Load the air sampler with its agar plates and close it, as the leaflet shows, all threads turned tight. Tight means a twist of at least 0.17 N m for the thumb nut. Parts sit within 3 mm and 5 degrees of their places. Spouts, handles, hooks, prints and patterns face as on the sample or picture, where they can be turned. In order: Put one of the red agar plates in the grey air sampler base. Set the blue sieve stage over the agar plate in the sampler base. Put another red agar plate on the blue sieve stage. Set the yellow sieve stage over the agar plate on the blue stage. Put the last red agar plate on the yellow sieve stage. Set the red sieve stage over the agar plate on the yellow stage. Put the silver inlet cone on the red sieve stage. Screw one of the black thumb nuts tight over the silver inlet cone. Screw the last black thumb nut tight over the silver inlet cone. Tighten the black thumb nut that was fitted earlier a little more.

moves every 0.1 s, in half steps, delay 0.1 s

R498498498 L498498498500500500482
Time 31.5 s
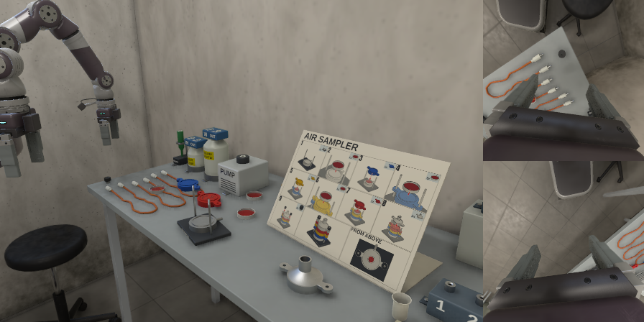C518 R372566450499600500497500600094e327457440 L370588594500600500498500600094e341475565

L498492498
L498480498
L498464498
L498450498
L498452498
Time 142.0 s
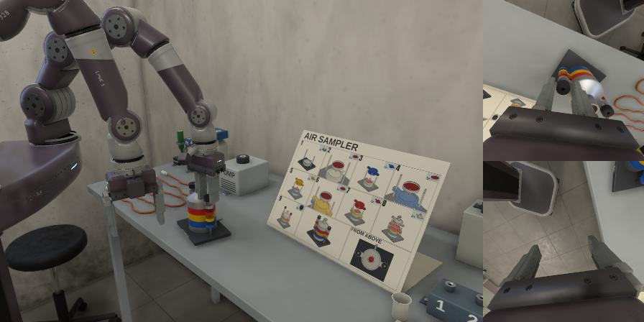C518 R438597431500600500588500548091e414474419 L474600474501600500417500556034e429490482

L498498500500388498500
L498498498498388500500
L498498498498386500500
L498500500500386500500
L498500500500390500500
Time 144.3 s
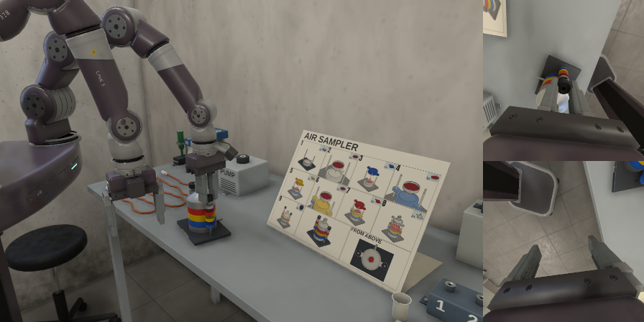C518 R438597431500600500588500548091e414474419 L474600474501600500419500441024e429490482

L498498498500614500500
L498498498500612498500
L498498498500612498500
L496498498500614500500
L496498498500614500500
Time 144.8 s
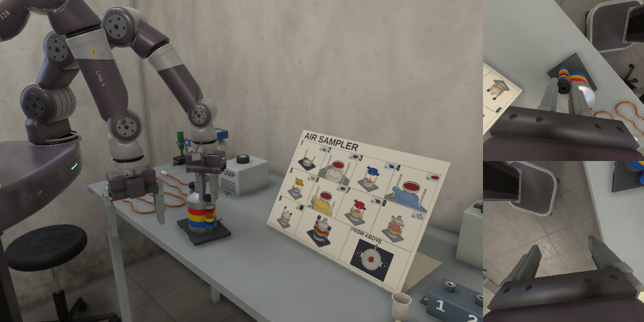C518 R438597431500600500588500548091e414474419 L474600474501600500408501540024e429490482

L496498498500612500500
L496498498500612500500
L496498498500614500500
L496498498500614500500
L496498498500612500500
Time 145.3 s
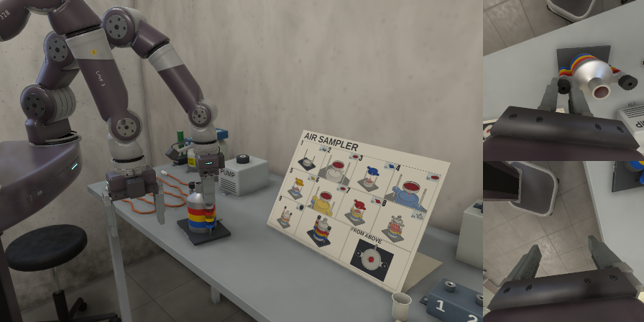C518 R438597431500600500588500548091e414474419 L474600474501600500488501599024e429490482

L496498500500612500500
L496498500500612500500
L496498500500614500500
L496498500500614500500
L496498500500614500500
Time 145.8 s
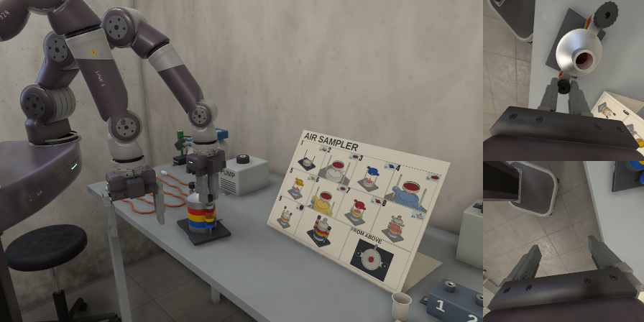C518 R438597430500600500588500548091e414474419 L474600474500600500579500562024e429490482

L496498500500614500500
L496498502500612500500
L496498502500612500500
L498498502500612500500
L498498502500614500500
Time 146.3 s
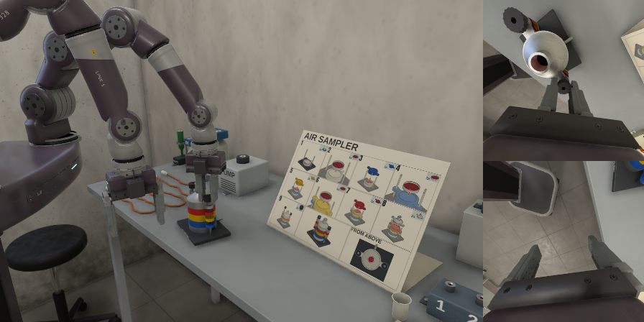C518 R438597430500600500588500548091e414474419 L474600474500600500593500464024e429490482

L498498502500614500500
L498498500500610500500
L498498500500590500500
L498498500500566500500
L498498500500536500500
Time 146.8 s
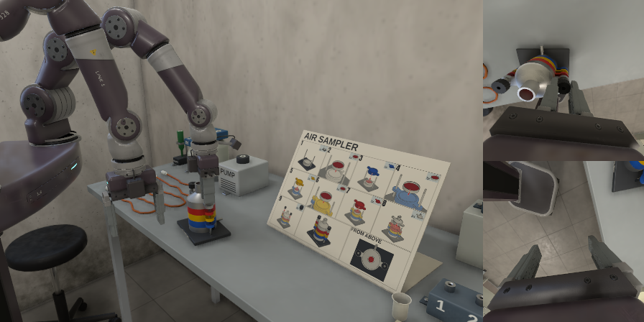C518 R438597431500600500588500548091e414474419 L474600474500600500523500403024e429490482

hold
hold
hold
L500498500500476500510
L500498500500450500500
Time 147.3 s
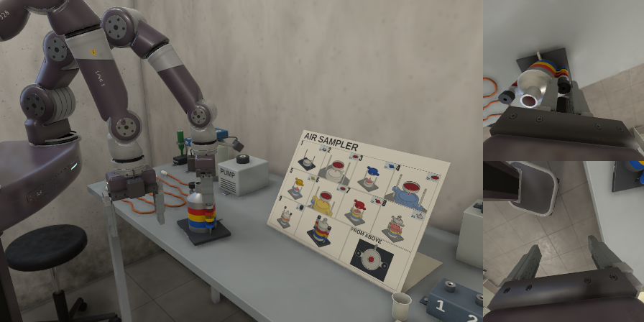C518 R438597431500600500588500548091e414474419 L474600474500600500507500400024e429490482

L498498500500422500500
L498498500500400500500
L498498500500388500500
L498500500500386500500
L498500500502388500500
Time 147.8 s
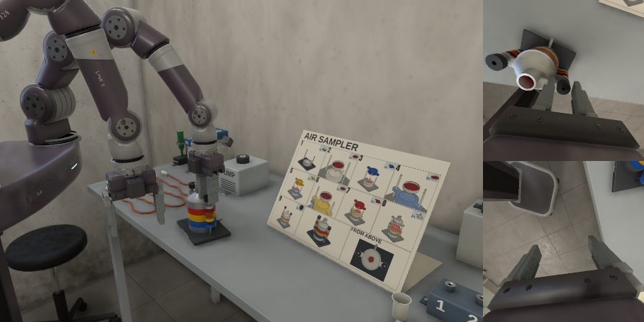C518 R438597431500600500588500548091e414474419 L474600474500600500572500431034e429490482

L498498500502388500500
L498496498500388498500
L498498498500386498500
L498498500500386500500
L498498500500388500500
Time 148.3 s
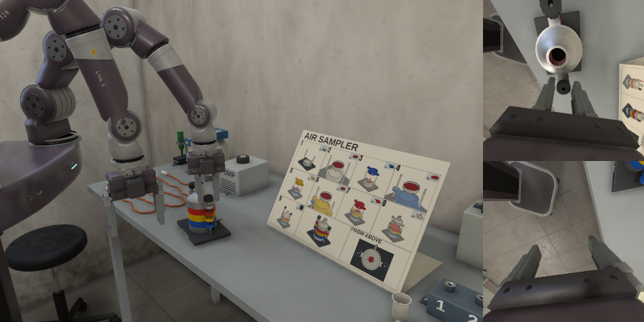C518 R438597431500600500588500548091e414474419 L474600474501600500596499527034e429490482

L498498500500388500500
L498498500500388500500
L498498500500388500500
L498498500500386500500
L498500500500386500500
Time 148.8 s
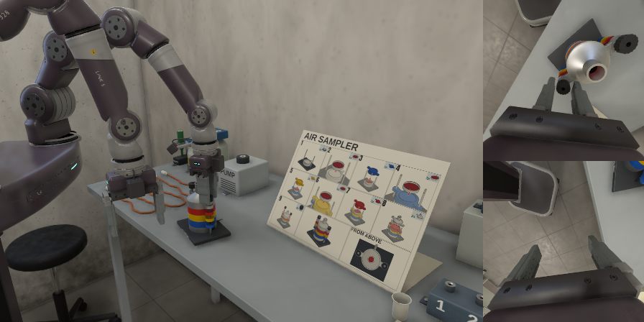C518 R438597431500600500588500548091e414474419 L474600474500600500527499596034e429490482

L498500500500388500500
L498498498500388500500
L498498498500388500500
L498498500500388500500
L496498500500386500500
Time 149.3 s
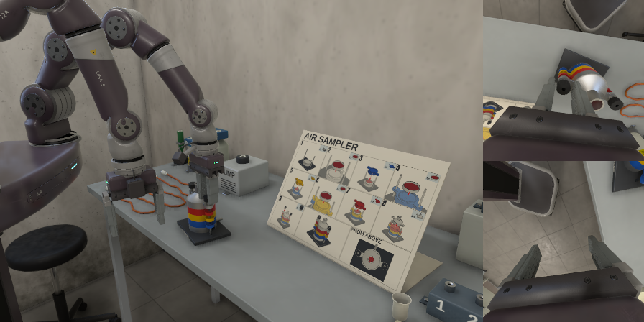C518 R438597431500600500588500548091e414474419 L474600474500600500431500572034e429490482

L498498500500386500500
L498498500500388500500
L498498500502388498500
L498498498502388498500
L498498498500388500500
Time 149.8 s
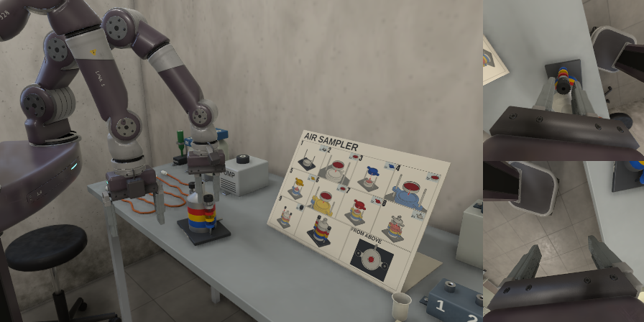C518 R438597431500600500588500548091e414474419 L474600474500600500403500477034e429490482

L498498500500390500500
L498498500500410500500
L498498500500434500500
L498498500500464500500
hold
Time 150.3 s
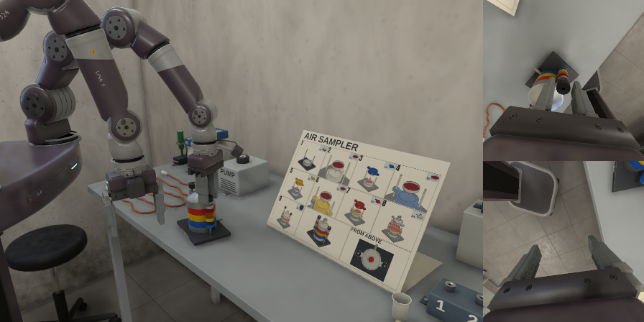C518 R438597431500600500588500548091e414474419 L474600474500600500455500411034e429490482

hold
L498498500500524498486
L498498500500550498500
L498498500500580500500
L498498500500600500500
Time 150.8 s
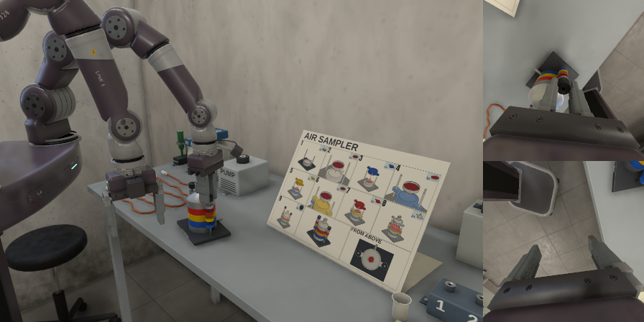C518 R438597431500600500588500548091e414474419 L474600474501600500445500417024e429490482

L498498500500610500495
L498498498500614498500
L498498498500614498500
L498498498500614500500
L498498498500612500500
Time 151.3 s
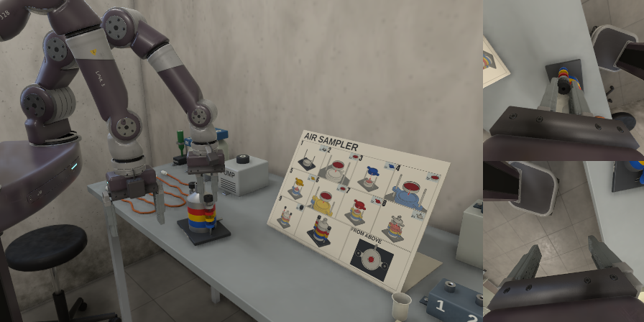C518 R438597431500600500588500548091e414474419 L474600474501600500400501500024e429490482

L498498498500612500500
L496498498498612500500
L496498498498614500500
L496498500500614500500
L496498500500614498500
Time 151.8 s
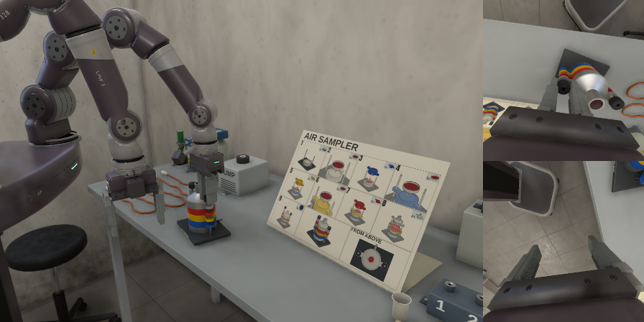C518 R438597431500600500588500548091e414474419 L474600474500600499449501586024e429490482

L496498500500612498500
L496498500500612500500
L496498500500612500500
L496498500500614500500
L496498500500614500500
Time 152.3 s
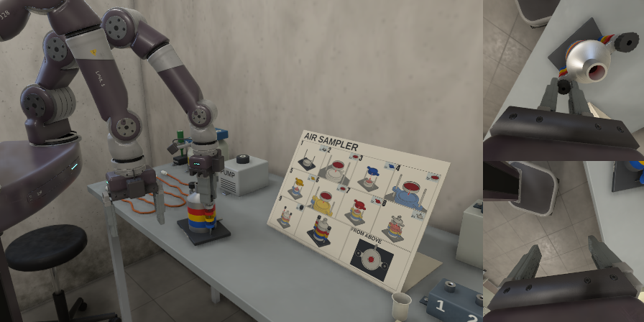C518 R438597431500600500588500548091e414474419 L474600474500600500548500588024e429490482

L496498500500614500500
L496498500500614500500
L498498500500612500500
L498498500500612500500
L498498500500614500500
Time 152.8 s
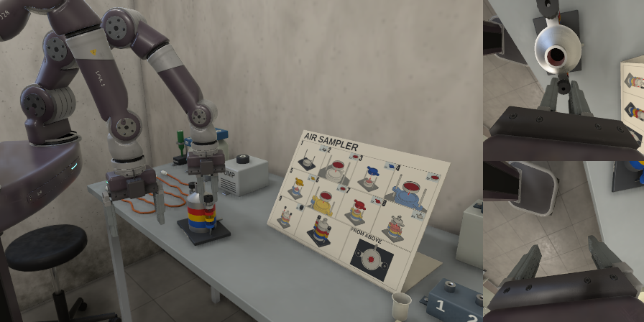C518 R438597431500600500588500548091e414474419 L474600474500600500600500504024e429490482

L498498500500614500500
L498498500500612500500
L498498500500612500500
L498498500500610500500
L498498500500590500500
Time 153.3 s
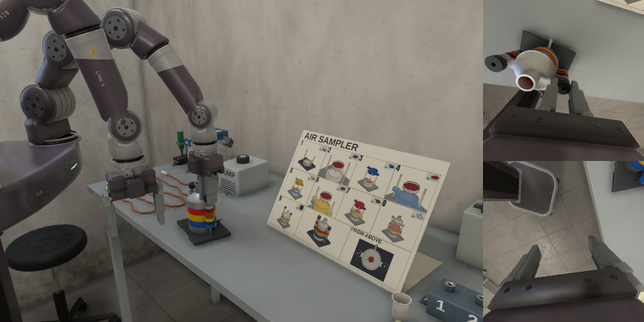C518 R438597431500600500588500548091e414474419 L474600474500600500554500416024e429491482

L498498500500566500500
L498498500500536500500
hold
L498498500500502500500
hold
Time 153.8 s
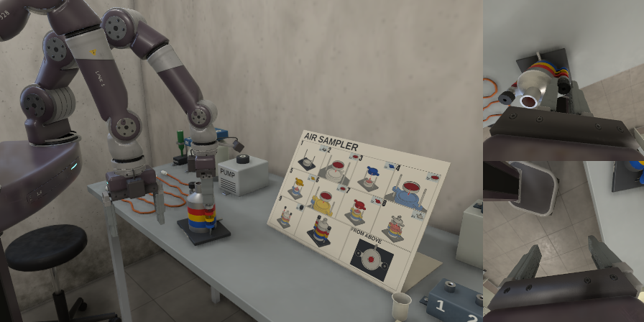C518 R438597431500600500588500548091e414474419 L474601474500600500506500400024e429490482

hold
L498498500500476500510
L498498500500450500500
L498498500500422500500
L498498500500400500500
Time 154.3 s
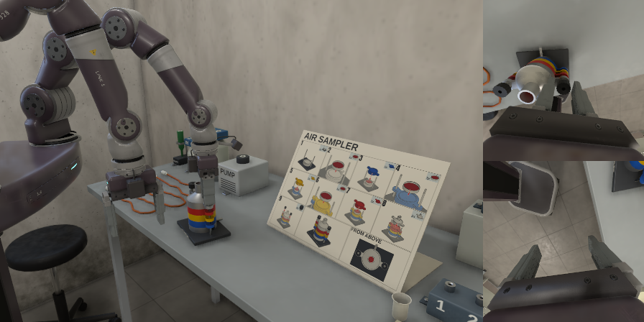C518 R438597431500600500588500548091e414474419 L474600474500600500530500405034e429490482

L498498500500388500500
L498498500500386500500
L498498500500388500500
L498500498500388500500
L498500498500386500500
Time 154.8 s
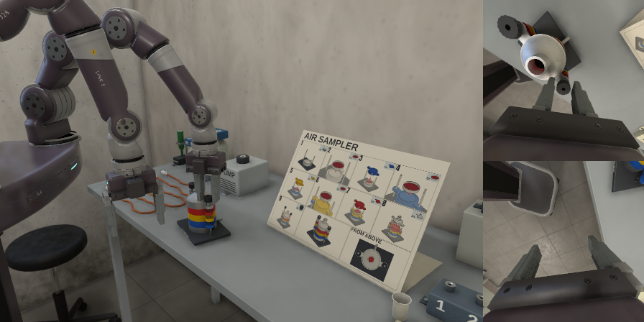C518 R438597431500600500588500548091e414474419 L474600474500600500597500474034e429490482

L498498500502386500500
L498498500502388500500
L498498500500388500500
L498498500500386500500
L498498500500386500500
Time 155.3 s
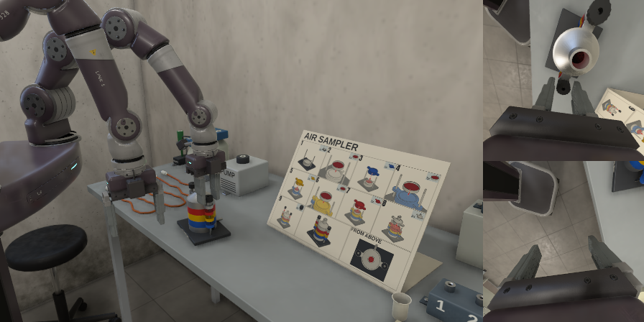C518 R438597431500600500588500548091e414474419 L474601474500600500571500570034e429491482

L498498500500388500500
L496498500500388500500
L498498500500386500500
L498498498502386500500
L498498500502386500500
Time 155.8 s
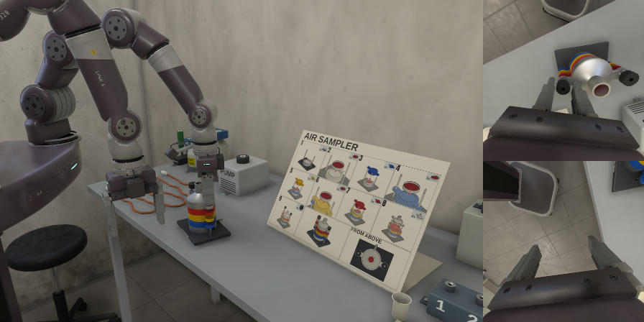C518 R438597431500600500588500548091e414474419 L474601474500600500475500597034e429491482

L498498500500388498500
L498498500500388498500
L498498500500388500500
L498498498500386500500
L498498498500386500500
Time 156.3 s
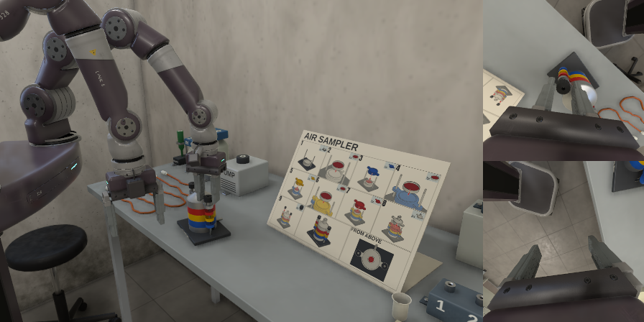C518 R438597431500600500588500548091e414474419 L474600474500600500404500529034e429491482

L498498500500388500500
L498498500500388498500
L498500500502386498500
L498498500502390500500
L498498500500410500500
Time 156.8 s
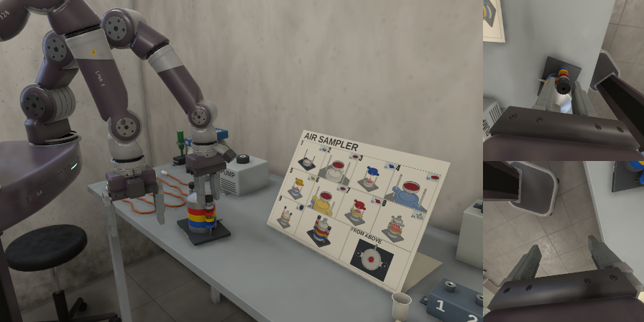C518 R438597431500600500588500548091e414474419 L474601474500600500427500432034e429491482

L498498500500436500500
L498498500500464500500
L498498498
hold
hold
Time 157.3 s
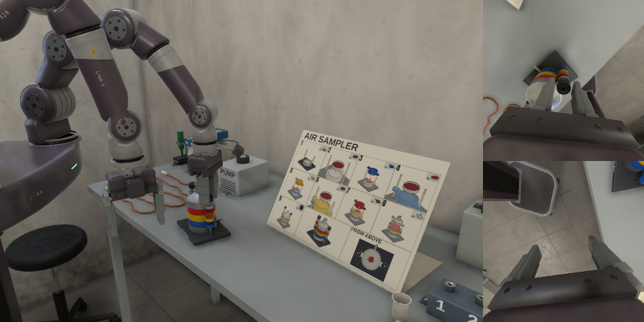C518 R438597431500600500588500548091e414474419 L474601474500600500459500409034e429491482

L498498500500524500485
L498498500500550500500
L498498500500578500500
L498498500500600500500
L498498500498612500500
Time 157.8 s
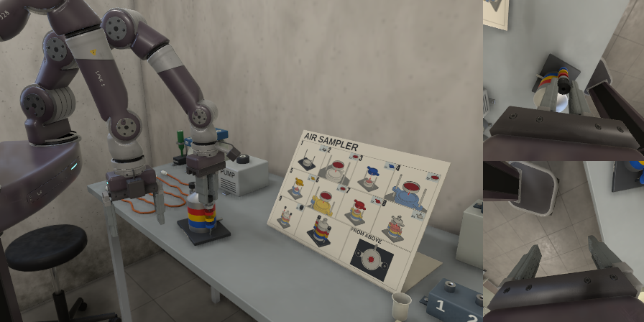C518 R438597431500600500588500548091e414474419 L474601474500600500425500434024e429491482

L498498500498614500500
L498498500498612500500
L498498500498612500500
L498498500500614500500
L498498500500614500500
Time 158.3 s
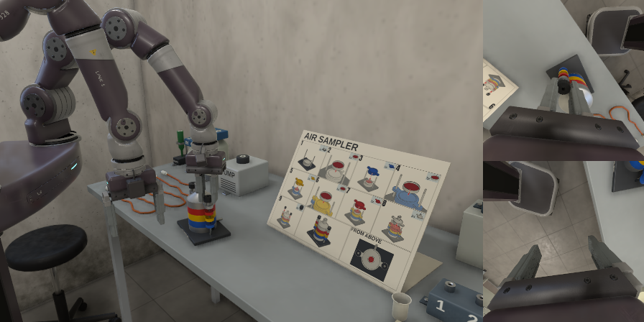C518 R438597431500600500588500548091e414474419 L474601474500600500405500531024e429491482

L498498500500612500500
L498498500500612500500
L498498500500612500500
L498498500500614500500
L498498500498614500500
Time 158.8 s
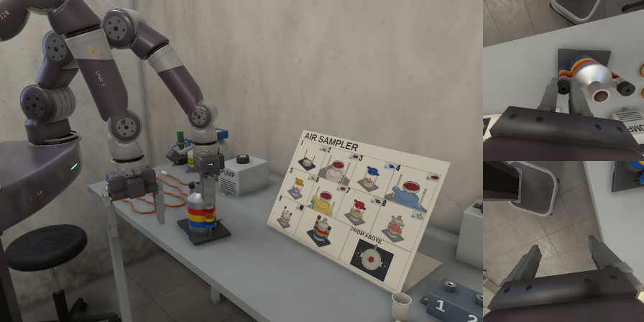C518 R438597431500600500588500548091e414474419 L474601474500600500477500597024e429491482

L496498500498614500500
L496498500500612500500
L498498500500612500500
L498498500500612500500
L498498500500614500500
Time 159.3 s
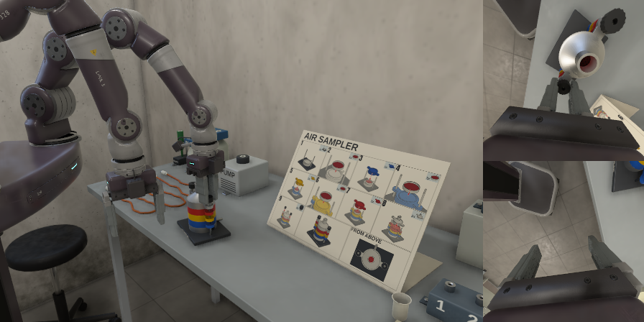C518 R438597431500600500588500548091e414474419 L474601474500600500572500569024e429491482

L498498500500614500500
L498498500500614500500
L498498500500614500500
L498498500500612500500
L498498500500612500500
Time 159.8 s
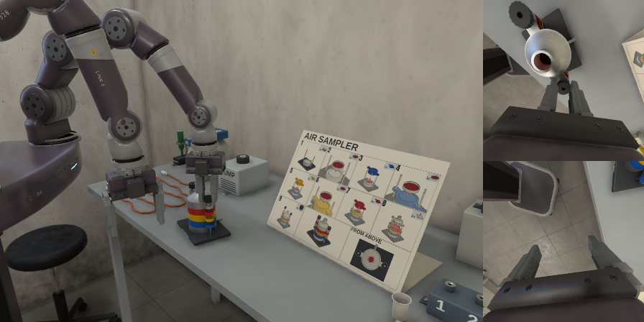C518 R438597431500600500588500548091e414474419 L474601474500600500596500473024e429491482

L498498500500614500500
L498498500500614500500
L498498500500610502500
L498498500500590502500
L498498500500566500500
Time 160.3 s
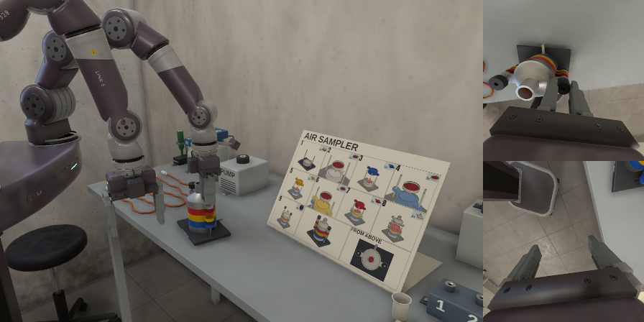C518 R438597431500600500588500548091e414474419 L474601474500600500528500404024e429491482

L498498500500536500500
hold
hold
hold
L498498500500476500510
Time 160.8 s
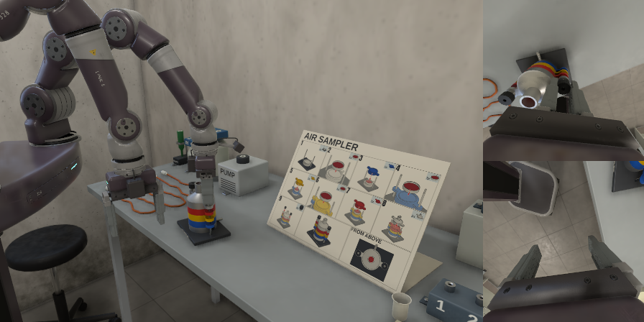C518 R438597431500600500588500548091e414474419 L474601474500600500506500400024e429491482

L498498500500450500500
L498498500500422500500
L498498500500400500500
L498498500500388500500
L498498500502386500500
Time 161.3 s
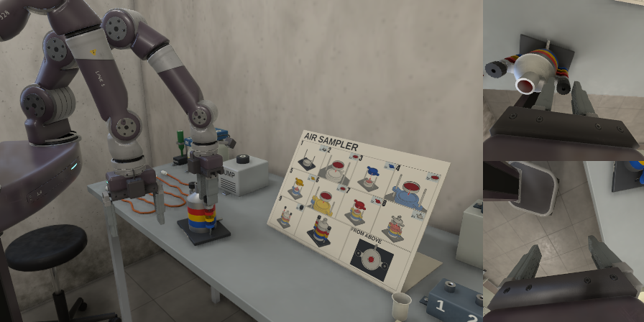C518 R438597431500600500588500548091e414474419 L474601474500600500564500423034e429491482

L498498500502388500500
L498498500500388498500
L498500500500386498500
L498498500500386500500
L498498498500388500500
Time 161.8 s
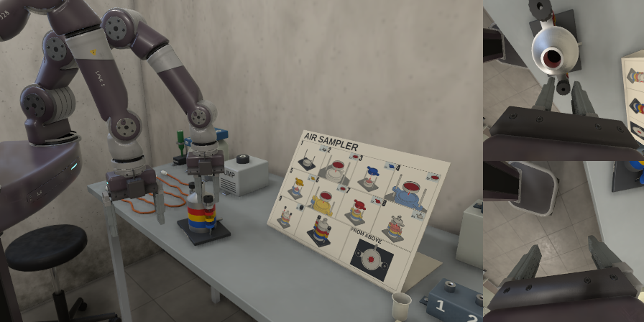C518 R438597431500600500588500548091e414474419 L474601474501600500599499516034e429491482

L498498500502388500500
L498498500502386500500
L498498500500386500500
L498498498500388500500
L498498500500386500500
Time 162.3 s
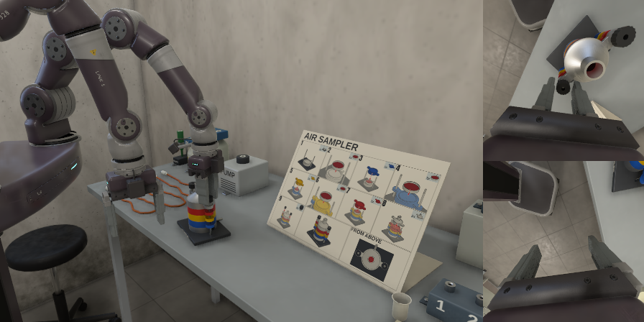C518 R438597431500600500588500548091e414474419 L474601474500600501537499593034e429491482

L498498500500386498500
L498498500500388498500
L498498500500388500500
L498498500500386500500
L498500500500386500500
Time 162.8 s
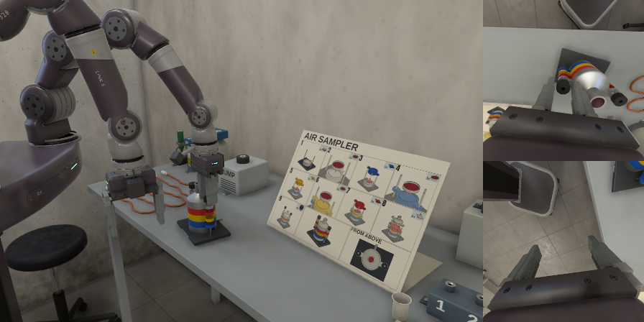C518 R438597431500600500588500548091e414474419 L474601474500600500439500579034e429491482

L498498498500388500500
L498498498502388500500
L498498500502386500500
L498498500500386498500
L498498500500388498500
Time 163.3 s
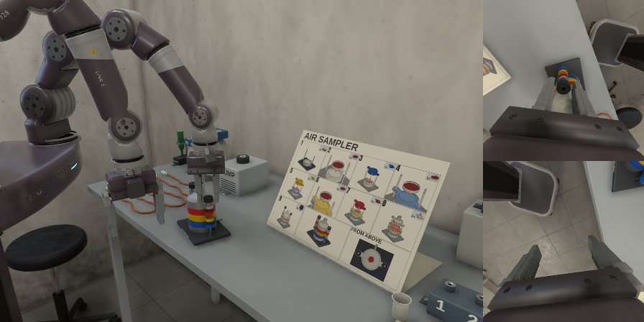C518 R438597431500600500588500548091e414474419 L474601474499600501401499487034e429491482

L498498500500388500500
L498498500500390500500
L498498498502410500500
L498498498502434500500
L498498500500464498500
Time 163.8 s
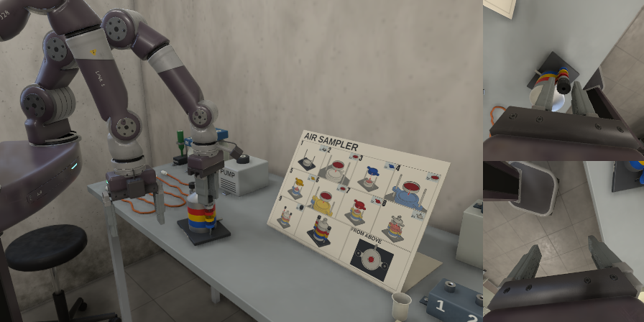C518 R438597431500600500588500548091e414474419 L474601474499600500450500413034e429491482

L498498500500488498500
hold
hold
L498500500500524500466
L498500500500550500500
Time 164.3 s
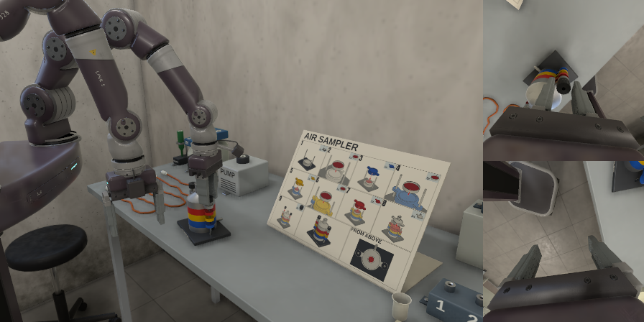C518 R438597431500600500588500548091e414474419 L474601474500600500458500409034e429491482

L498498500500578500500
L498498500500600500500
L498498500500612500500
L498498500500614500500
L498498500500614500500
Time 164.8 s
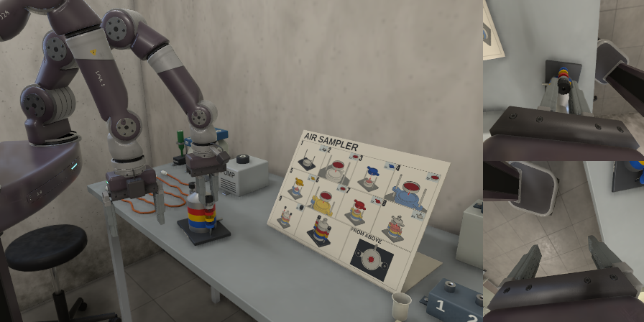C518 R438597431500600500588500548091e414474419 L474601474500600500405500469024e429491482

L498498500500614500500
L498498500500612500500
L498498500500612500500
L498498500500614500500
L498498500500614500500
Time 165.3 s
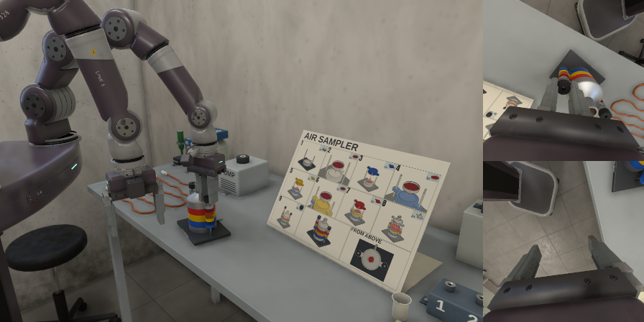C518 R438597431500600500588500548091e414474419 L474601474501600500425500566024e429491482

L496498500500612500500
L496498500500612500500
L496498500500614500500
L496498500500614500500
L496498500500612500500
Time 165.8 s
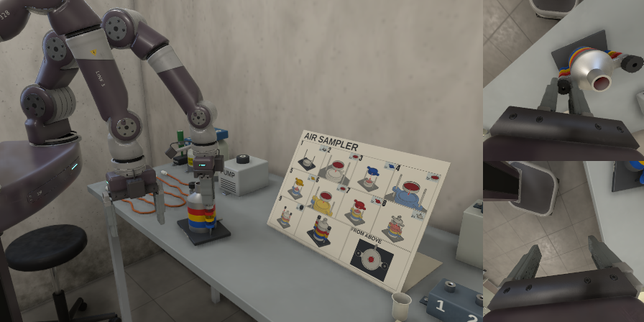C518 R438597430500600500588500548091e414474419 L474601474501600500519500598024e429491482

L496498500500612500500
L496498500500614500500
L498498500500610500500
L498498500500584500500
L498498500500474500500
